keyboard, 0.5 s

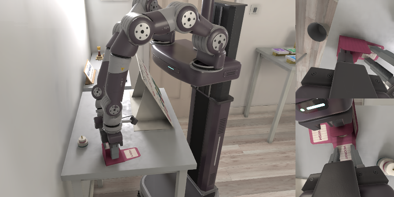R -158 644 795, 18 86 -48, -94 0 -35, 34. L -126 634 714, -1 100 0, -35 0 94, 3. Base. Camera 663, 0 47 88, 100 -1 0

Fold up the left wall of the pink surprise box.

L> f7 w2 z3
